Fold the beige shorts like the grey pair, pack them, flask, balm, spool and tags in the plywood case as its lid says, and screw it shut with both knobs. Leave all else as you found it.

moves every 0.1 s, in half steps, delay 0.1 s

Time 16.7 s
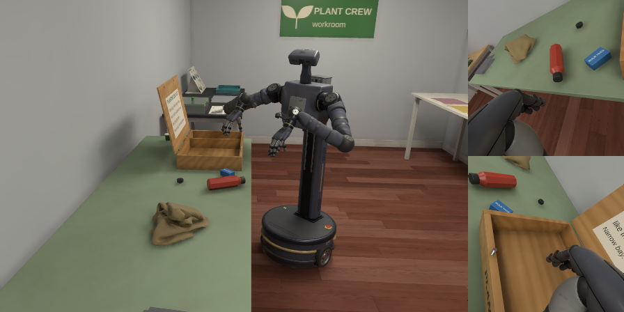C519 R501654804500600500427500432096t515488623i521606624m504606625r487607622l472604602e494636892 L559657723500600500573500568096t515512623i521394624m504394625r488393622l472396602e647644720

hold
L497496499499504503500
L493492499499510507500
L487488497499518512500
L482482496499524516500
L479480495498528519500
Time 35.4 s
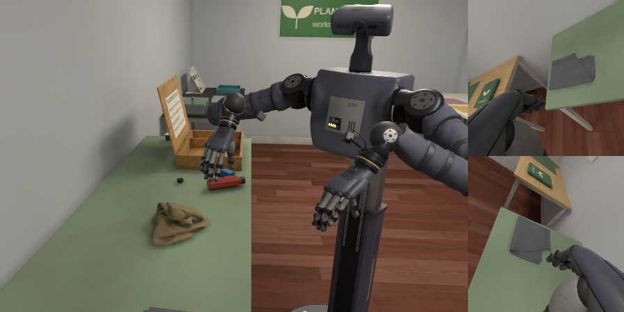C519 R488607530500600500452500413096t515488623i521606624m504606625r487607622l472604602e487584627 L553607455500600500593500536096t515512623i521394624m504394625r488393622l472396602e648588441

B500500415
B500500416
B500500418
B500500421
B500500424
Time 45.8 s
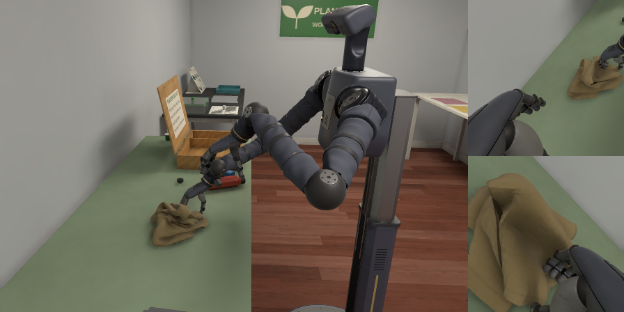C519 R457690611497600499402497478037t516526623i521580625m504575625r487576622l472590609e547617657 L491607523500600500593500463096t515512623i521394624m504394625r488393622l472396602e551588448

Rt502529490i500479497m500489498r500495500l500499500
Rt502521491i500480496m500489498r500493500l500497501
Rt502514494i500482496m500490498r500492500
R506512504t501510496i499485496m500491498r500492500
Rm500492499
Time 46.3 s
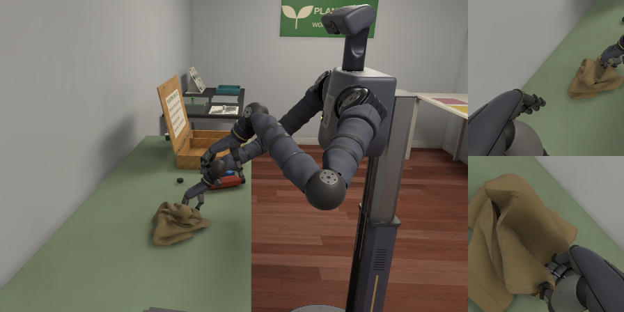C519 R457690611498600499402498478000t517549616i521564623m504563623r487567622l473586610e547617656 L491607523500600500593500463096t515512623i521394624m504394625r488393622l472396602e551588448

Rt501512495i499485496m501492499r500495500l500501500
Rt502513494m501492498
Ri500484495m501491497r500497500
Rt502515493i500483495m500490497r500497500l500501500
hold
Rr500498500
Rt502516491i499482493m501489496r500497500
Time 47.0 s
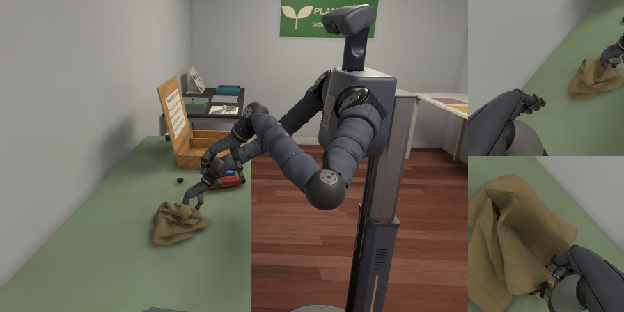C519 R457690611498600499402498478000t517549618i521563625m504562625r487560622l472587610e547617656 L491607523500600500593500463096t515512623i521394624m504394625r488393622l472396602e551588448

R506510504t502517491 L497502499
R505498502e495492507 L496502497501504502500
R503482501 L496500493503508505500
R500458500m500489496 L495500489504512507500
R496438497 L495500485505516509500
R496428496r500499500 L494500483505518511500
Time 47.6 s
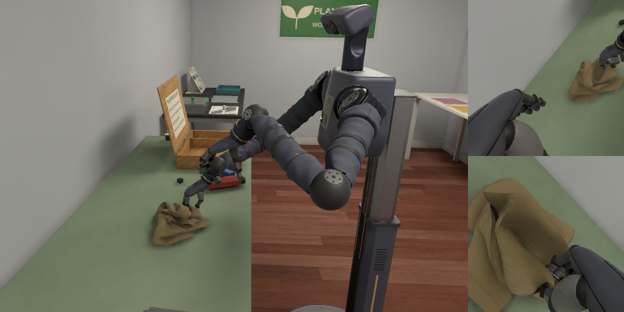C519 R458684611500600500402500478000t517549618i521563625m504561625r487557622l472587610e546614660 L490607521496600502590505457096t515512623i521394624m504394625r488393622l472396602e556586445

R496428496i499481493m500489495 L494500483505516511500
R495432494499498503500 L495502480507516510500
R495432494498498505500 L495502480509516509500
R496432493498498505500t502518490m501489495 L496502479509516509500
R496432493498498505500 L495500478508516512500
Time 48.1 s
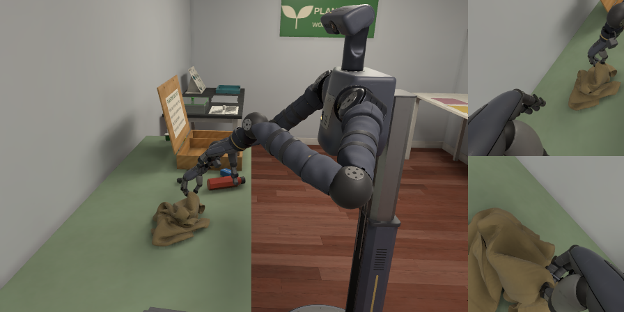C519 R456665610497600499403497478000t517549618i519563625m503560625r487557622l472587610e545610665 L488607517488599510581516444096t515512623i521394624m504394625r488393622l472396602e566581439

R496432493498496505500i501481493e490478516 L495500478508516512500
R495432491498496505500e490478516 L495500478509516509500
R496434493498498505500e488480513 L494502479509516509500
R496434493498498505500r500499500 L494502479509514509500
R495432491498498505500 L494500479507514510500
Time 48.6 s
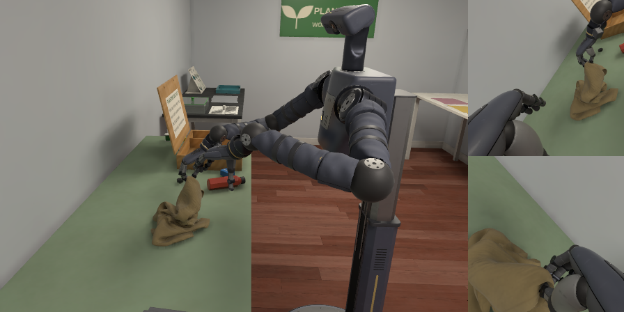C519 R455647608492600498404491475000t518549619i521562625m504560625r487557622l472587610e543605669 L486607511481596520570528434096t515512623i521394624m504394625r488393622l472396602e573575435

R495432494499498507500 L495500478507516510500
R497432495497498508500 L496502479509516509500
R497432495496496506500 L495502480509514509500
R499432498496496506500 L495502480509514509500
R500432500497498508500 L497500481510514506500
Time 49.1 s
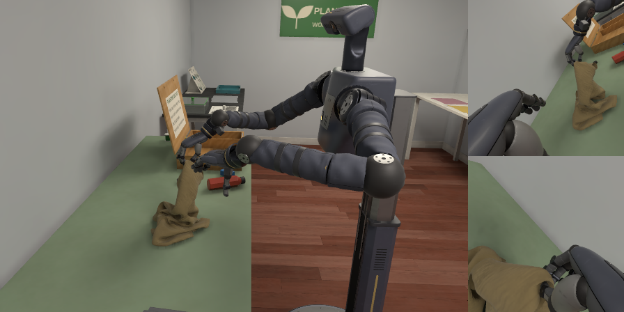C519 R454629606485599496405485473000t518549619i522562625m504560625r488556622l472587610e540600671 L484607506476592531558539428096t515512623i521394624m504394625r488393622l472396602e577574434

R503432501498498510500 L497500481512514505500
R503432501496498511500 L497500481510514506500
R503432501496498509500e494474514 L497502481510514506500e498522505
R502432499497496508500 L495502482510514506500e497526508
R500430500497496508500 L495502482510514506500e496528509
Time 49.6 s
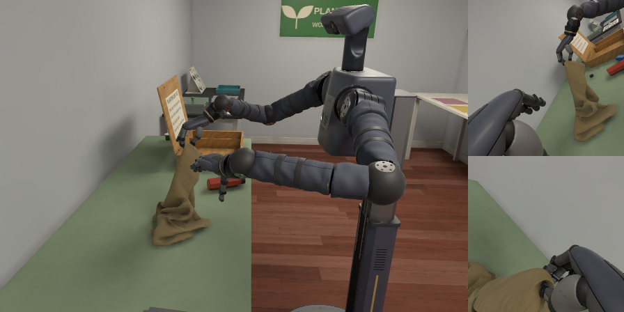C519 R454611606477597493407476472000t518549619i522562625m504560625r488556622l472587610e538594674 L483607501476587543546549426096t515512623i521394624m504394625r488393622l472396602e577579435

R501432502496498509500 L495500482512514505500e494528510
R503432501496498509500 L497500481512514505500
R503430501498496510500 L496500479511514508500
R503430501498496510500 L497502481510512506500
R503434501496498509500 L496502484510512506500
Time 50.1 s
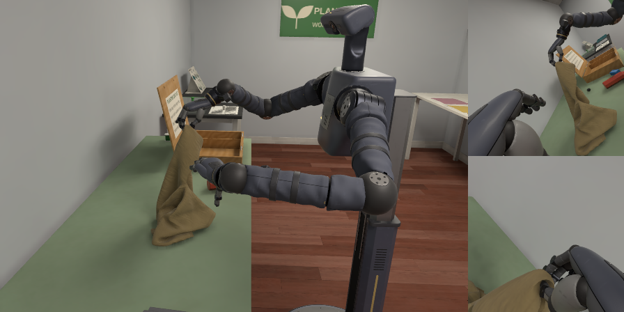C519 R454592606469595490411467469000t518549619i522562625m504560625r488556622l472587610e536588676 L482607496477580555532559426096t515512623i521394624m504394625r488393622l472396602e575587439

R501448502496498506500 L497500486509510504500
R500462500498498505500 L497500490506508504500
R500480500
Rm501489495
hold
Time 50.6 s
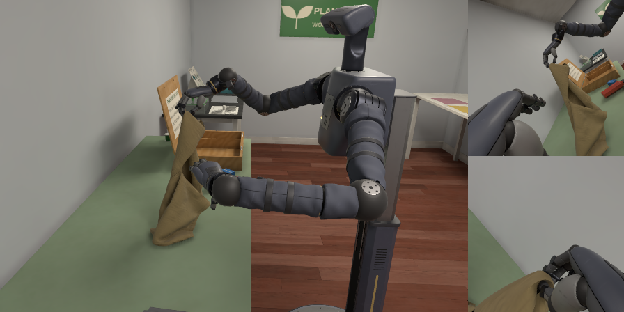C519 R454582606465593488413463469000t518549619i522562625m504560625r488556622l472587610e535585676 L481607494478576561525564428096t515512623i521394624m504394625r488393622l472396602e572590441

hold
hold
hold
hold
hold
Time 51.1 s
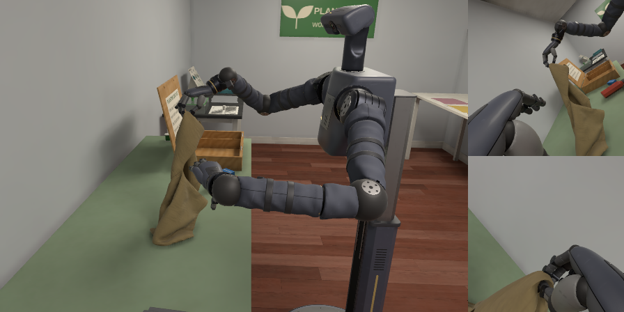C519 R454582606465593488413463469000t518549619i522562625m504560625r488556622l472587610e535585676 L481607494478577561526564428096t515512623i521394624m504394625r488393622l472396602e572590441

hold
hold
hold
hold
hold
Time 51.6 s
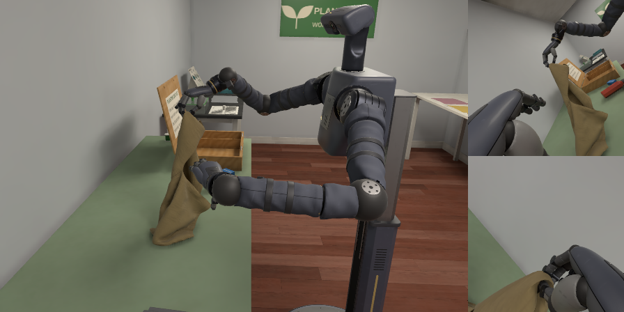C519 R454582606465593488413463469000t518549619i522562625m504560625r488556622l472587610e535585676 L481607494478577561526564428096t515512623i521394624m504394625r488393622l472396602e572590441

hold
hold
hold
hold
hold
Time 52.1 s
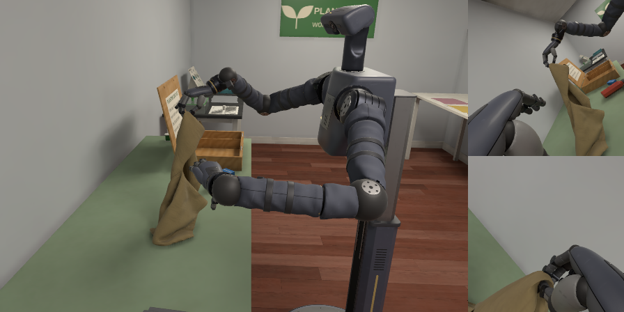C519 R454582606465593488413463469000t518549619i522562625m504560625r488556622l472587610e535585676 L481607494478577561526564428096t515512623i521394624m504394625r488393622l472396602e572590441

hold
hold
hold
hold
hold
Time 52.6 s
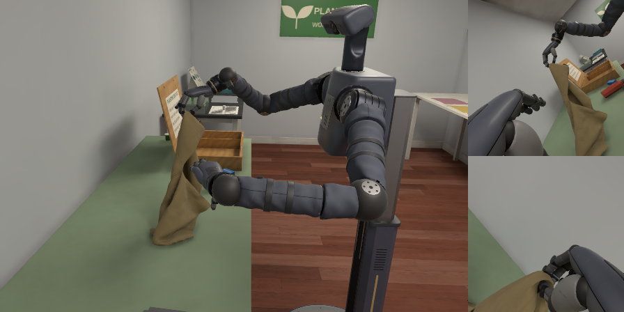C519 R454582606465593488413463469000t518549619i522562625m504560625r488556622l472587610e535585676 L481607494478577561526564428096t515512623i521394624m504394625r488393622l472396602e572590441

hold
hold
hold
hold
hold
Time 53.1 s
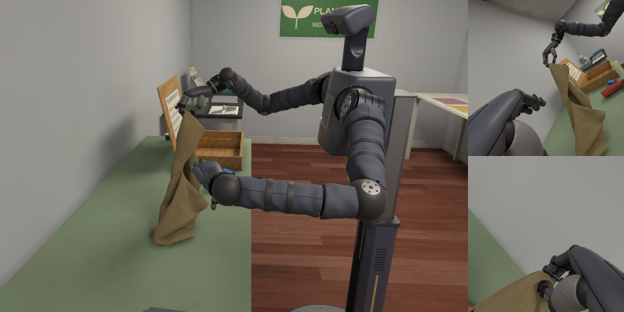C519 R454582606465593488413463469000t518549619i522562625m504560625r488556622l472587610e535585676 L481607494478577561526564428096t515512623i521394624m504394625r488393622l472396602e572590441

hold
hold
hold
hold
hold
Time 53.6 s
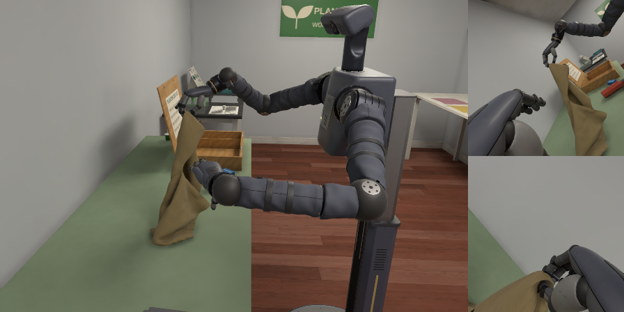C519 R454582606465593488413463469000t518549619i522562625m504560625r488556622l472587610e535585676 L481607494478577561526564428096t515512623i521394624m504394625r488393622l472396602e572590441

hold
hold
hold
hold
hold
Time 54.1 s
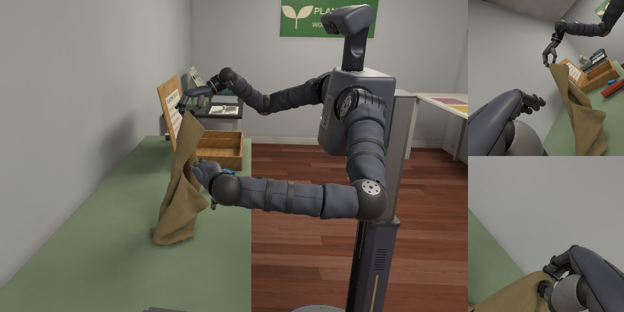C519 R454582606465593488413463469000t518549619i522562625m504560625r488556622l472587610e535585676 L481607494478577561526564428096t515512623i521394624m504394625r488393622l472396602e572590441

hold
hold
hold
hold
hold
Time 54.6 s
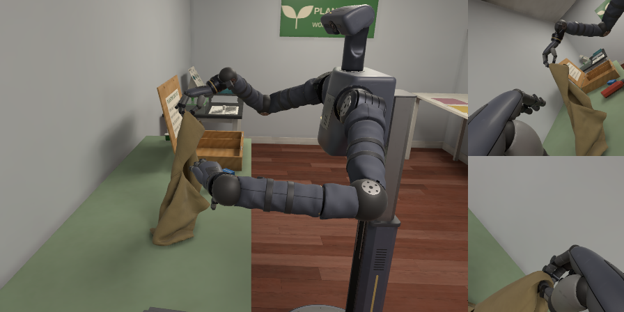C519 R454582606465593488413463469000t518549619i522562625m504560625r488556622l472587610e535585676 L481607494478577561526564428096t515512623i521394624m504394625r488393622l472396602e572590441

hold
R502498504 L498508514496494497500t500499500i500501500m500501500r500501500l500501500
R501500511 L497518533493488495500t500498501i500502501m500503500r500503500l500502501
R500502518500502500500 L496530554489480492500t500494502i500503501m500502500
R500502522499502498500 L493538566486474489500t500497501i500503501m500504500r500504500l500501501
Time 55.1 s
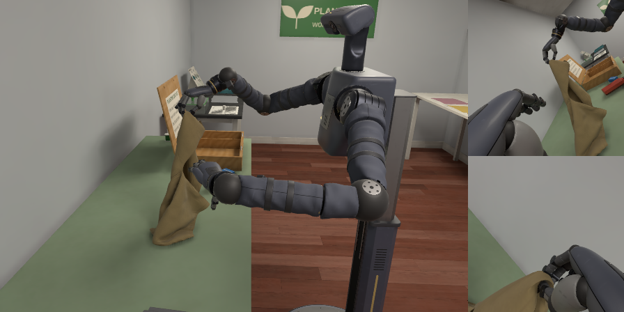C519 R454582607465593488413463469000t518549619i522562625m504560625r488556622l472587610e536585677 L480610498477579556532561427096t515511623i521396625m504395625r488395622l472397603e574590440

R500502522501502497500 L492542573483472488500l500502501
R499504521 L490540574483470488500t500498500i500503500m500504500r500503500l500501501
R499504521 L490538570486472489500t500497501i500502501m500501500r500502500l500502501
R499502521499502498500 L490536565487474491500t499500500i500501500m500501500r500501500l500500501e463482503
R500502518 L492534564487476493500t500497500i500501500m500501500r500503500l500503502e460492509
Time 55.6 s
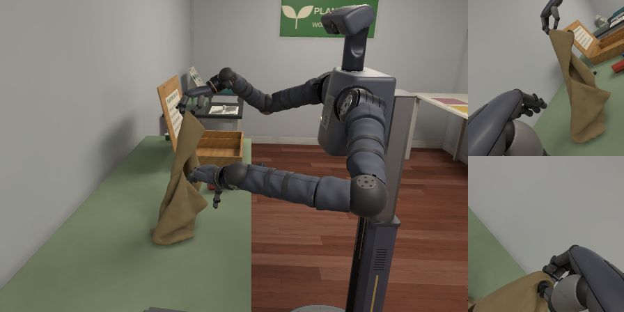C519 R453584613466593489412464470000t518549619i522562625m504560625r488556622l472587610e538585680 L478622517475589538556545431091t515506625i521400626m504399625r488399622l472399604e569586440

R500502518501502497500 L493532562487478493500t500488502i500506501m500504500
R500502518 L492534560488478490500t500498500i500502500m500504500r500504500
R499500521500502500500 L489536562487474491500t500501500i500500499m500501500l500502501
R498504523500502500500 L486542565486470489500t500493500i500504500m500502500r500504500l500503502
R498506528 L481546564488468486500t500500499i500501499m500504500l500501501
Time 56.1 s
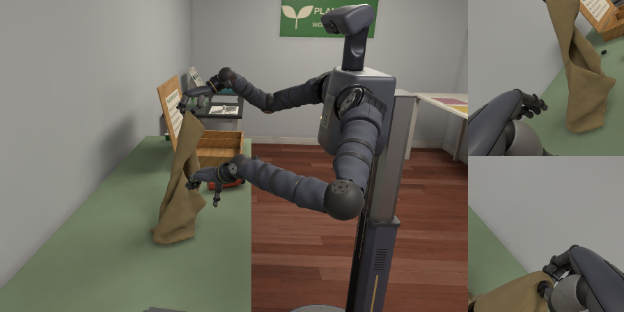C519 R453585618467594490410466472000t518549619i522562625m504560625r488556622l472587610e541585682 L476632533476595521574532440084t515502625i521403626m504403625r488403621l472402606e558600452

R499508530501502497500 L476550559492470484500i500504500m500505500r500504500l501504502
R499508530 L475552557493470486500t500502499i500503500m500505500r500503500
R498508528501502497500 L474554556492470484500t500498499i500505500m500505500r500504500
R501508529 L476554555492470484500i500504500r500503500l500503501
R499508530499502498500 L477554556492470484500t500496500i500504500m500504500r500505500l500504501
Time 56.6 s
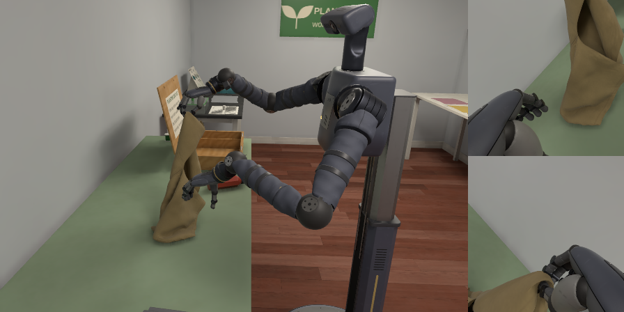C519 R453587626469595491409468473000t518549619i522562625m504560625r488556622l472587610e544584686 L470646548487599508591515462073t515498625i521410626m504410625r488409621l473407608e548616475

R499508530 L475554557492470484500i501500500m500501500r500503500
R499508530502502499500 L476550555493474486500t500491500i500504500m500503500r500503500l500503501
R500506522502502499500 L482540545495478489500t500496500i500503500
R501502515 L488528530496484493500t500492500i500505500m500503500
R501500506 L496514513498492496500t501482498i500511499m500507499
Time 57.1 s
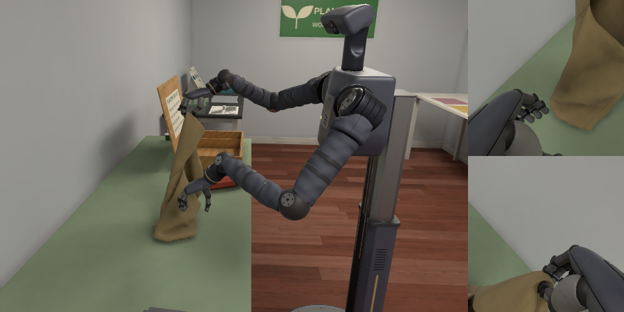C519 R452590633470595492409469474000t518549619i522562625m504560625r488556622l472587610e547584688 L464659562499600501599501485062t515491624i521414626m504414625r488413621l473412609e541620497

Lt500501500i500500499m500501500
L502498499500500500500i500497500m500499500
hold
hold
Lt500502500
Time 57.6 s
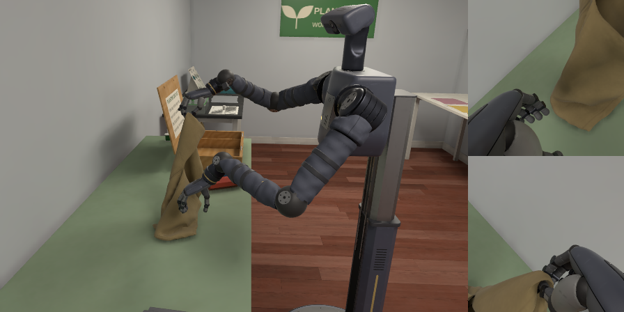C519 R452590633470595492409469474000t518549619i522562625m504560625r488556622l472587610e548584688 L464660563500600500599500487061t515491625i521415625m504415625r488413621l473412609e541620498

hold
hold
R503496501
hold
R503498501
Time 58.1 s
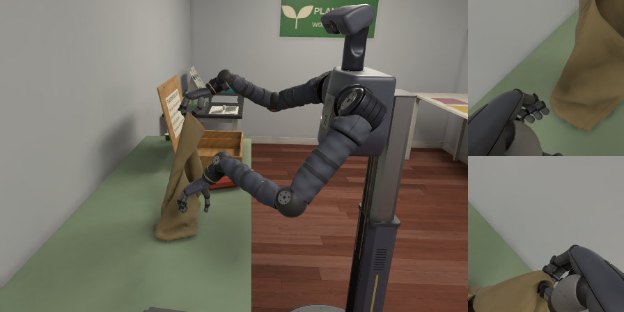C519 R453590634470595492409469474000t518549619i522562625m504560625r488556622l472587610e548584688 L464660563500600500599500487062t515492625i521414625m504415625r488413621l473412609e541620498

hold
hold
hold
hold
hold
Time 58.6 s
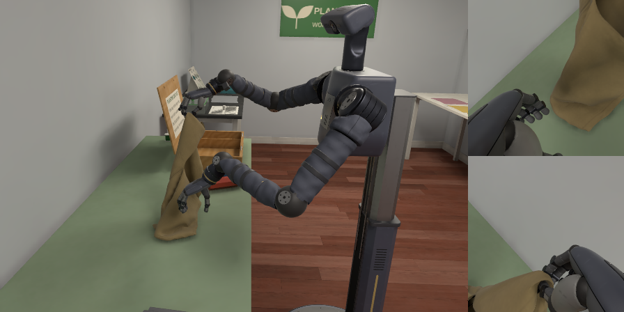C519 R453590634470595492409469474000t518549619i522562625m504560625r488556622l472587610e548584689 L464660563500600500599500487062t515492625i521414625m504415625r488413621l473412609e541620498

hold
hold
hold
L497508508500498500500
L492518520t500499500i500501500r500501500
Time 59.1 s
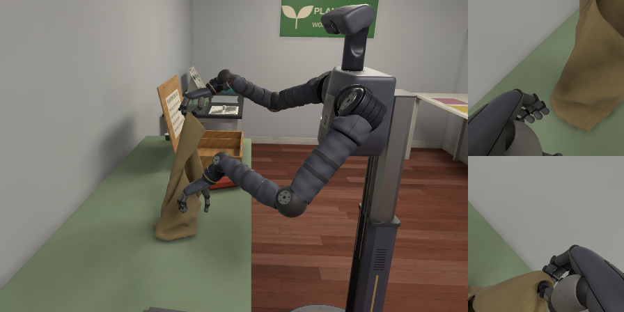C519 R453590633470595492409469474000t518549619i522562625m504560625r488556622l472587610e548584689 L464661563500600500599500488062t515492625i521414625m504415625r488413621l473412609e541620499

L488530533500496500500t500499500e489500532
L485538541500494500500l500501500
L484540544500494500500
L485540546500494500500t500499500r500501500
L487540545501494502500t500500499m500501500
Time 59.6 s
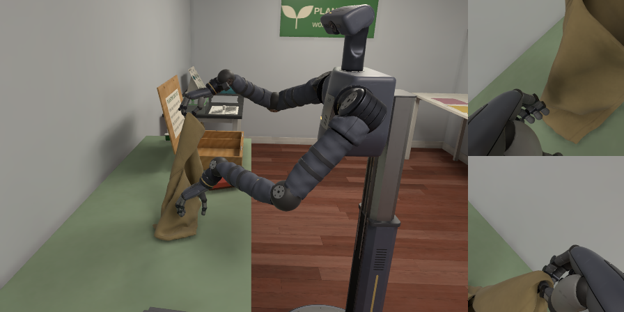C519 R453590634470595492409469474000t518549619i522562625m504560625r488556622l472587610e548584689 L460670574501600500600499492061t515491625i521415625m504415625r488414621l473413609e538620511

L486540543499494503500t500500499
L488546535t500501500
L491552527500498500500e488486538
L496558515e483482524
L497556508e481480521
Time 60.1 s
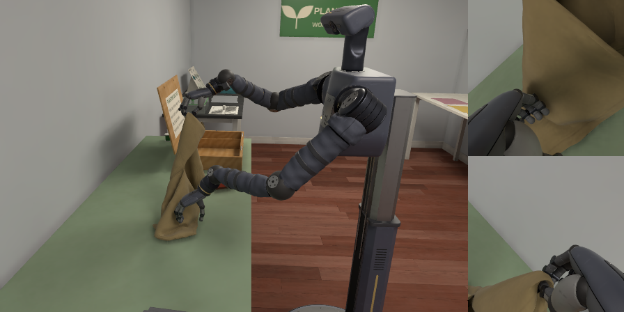C519 R453590634470595492409469474000t518549619i522562625m504560625r488556622l472587610e548584689 L457684583501600500600499495061t515492624i521415625m504415625r488415621l473413609e536617523

L499548503e486484516
L500534500e488488513
L501520497e495494507
Le499498503
hold
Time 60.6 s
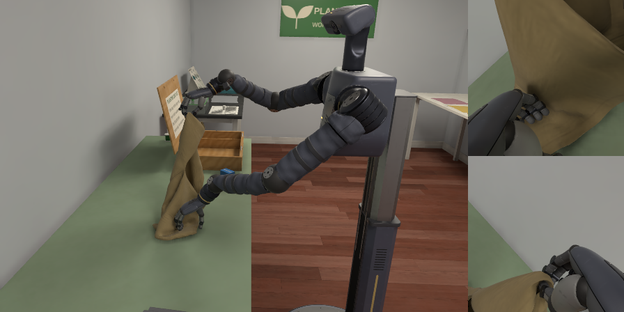C519 R453589633470595492409469474000t518549619i522562625m504560625r488556622l472587610e548584688 L457690583499600500600501495060t515492624i521416625m504416625r488415621l473413609e533614526

Lm500499501
hold
Lm500498501
hold
Li500498500
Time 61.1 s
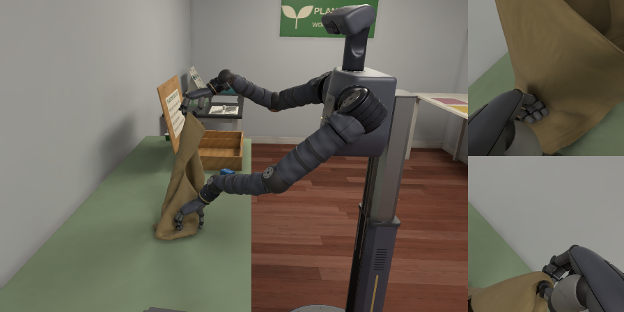C519 R453589633470595492409469474000t518549619i522562625m504560625r488556622l472587610e548584689 L457690583499600500600501495060t515492624i521416625m504416625r488415621l473413609e533614526

hold
Lm500498500
Li500498501m500497500
hold
hold
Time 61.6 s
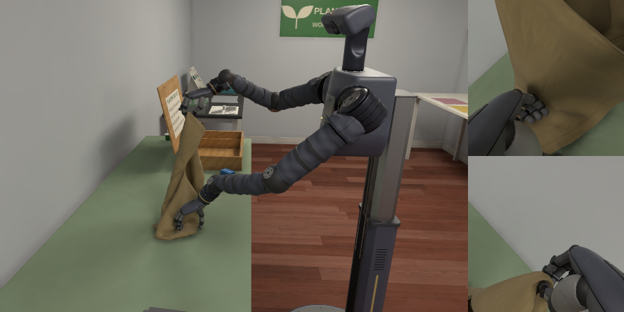C519 R453589633470595492409469474000t518549619i522562625m504560625r488556622l472587610e548584689 L457690583499600500600501495061t515492624i521415626m504415625r488415621l473413609e533614526

Lm500498501
hold
hold
hold
hold
hold
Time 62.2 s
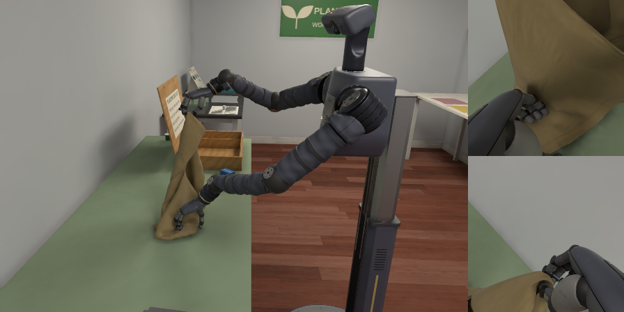C519 R453589633470595492409469474000t518549619i522562625m504560625r488556622l472587610e548584689 L457690583498600500600502495061t515492624i521415626m504415625r488415621l473413609e533614526

Lm500499500
L503512496499498498500t500495500i500504500m500504500r500504500l500504500
L504514496500498504500
L504514496499500507500t500499500i500499500m500501500r500505500l500505500e504504494
Lt500492500i500504500m500503500r500505500l500504500e499500498
Lt500499500i500503500m500502500r500501500l500500499
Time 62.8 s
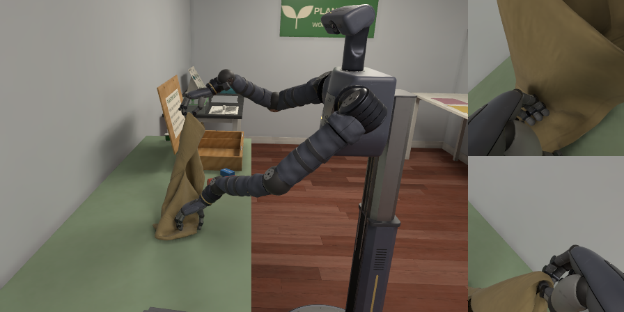C519 R453589633470595492409469474000t518549619i522562625m504560625r488556622l472587610e548584689 L457691583493600501600507495055t515488624i521417626m504417625r488420622l473419609e534615524

Lt500494500r500503500l500502500
Lt501490498i500508499m500505499r500503500l500503500
Lt501487498i500509499
Lt502477495i500515499m500509499r500504500l500503500
Lt503469489i499521496m500512498r500504500l500504500
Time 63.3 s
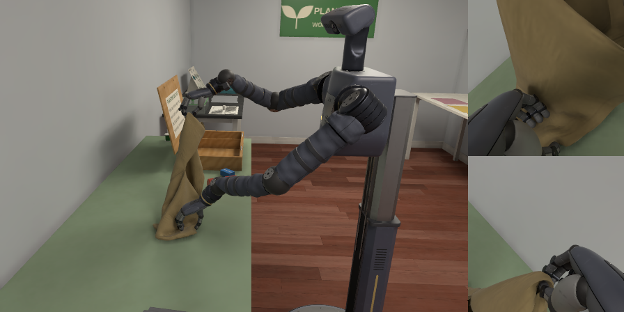C519 R453590634470595492409469474000t518549619i522562625m504560625r488556622l472587610e548584689 L456691583493600501600507495034t516472622i521423625m504423624r488424622l473422609e534615524

Lt502472490i499521496m500512498r500505500l500505500
Lt501481492i500518496m500511498r500507500l500507500
Li500514497m500509499r500508500l500508500
Lt501491496i500514496m500508499r500508500l500507500
Lt501489496i500515496m500508499r500506500l500506500
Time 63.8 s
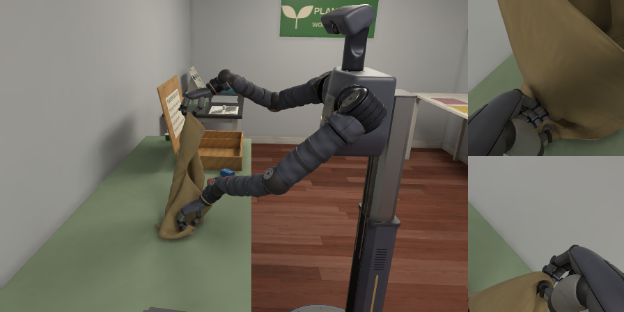C519 R453590633470595492409469474000t518549619i522562625m504560625r488556622l472587610e548584689 L456691583494600501600506495000t517450616i521438623m504437623r488434622l472432609e533615525

Lt501488495r500505500l500505500
Lt501487494i499516495m501507498r500504500l500504500
Lt501486493i499517494m501508498r500504500l500504500
Lt501485493i499518494r500504500l500503500
Lt501485492m500508497
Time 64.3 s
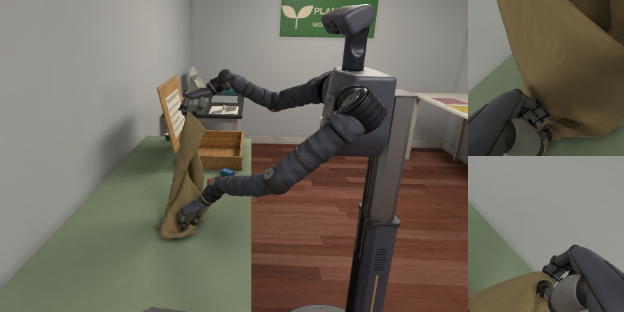C519 R453589634470595492409469474000t518549619i522562625m504560625r488556622l472587610e548584689 L456691583494600501600506495000t518450617i521438624m504440624r488440622l472439609e533615524

Lt501484492i499519494m500508497l500502500
Li499519493m500509497r500502500l500502500
Lt501483491i499520493r500502500
Lt502482490m501509496r500503500l500502500
R499498498 L505502493i499521492m501509496
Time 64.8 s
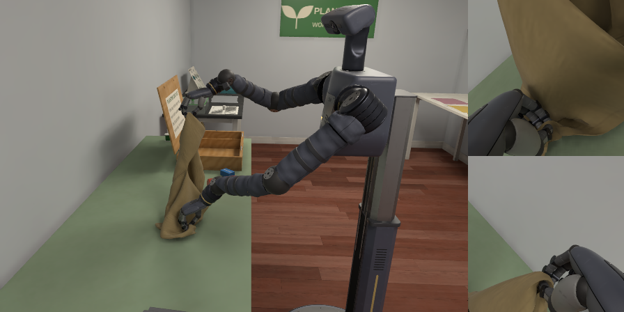C519 R453589634470595492409469474000t518549619i522562625m504560625r488556622l472587610e548584689 L456690583494600501600507495000t518450618i520439625m504441624r488443622l472442609e533615524

R501496497 L505486488t502481490m501510496l500502500e492498475
R502492495 L503464483i500521492e488494459
R504488494 L503438479500500500500r500501500e489492447
R507484492 L503426476501500502500t503480489i501522491m500510496l500501500e491492442
R512484492 L503422471500500504500r500502500e491490442
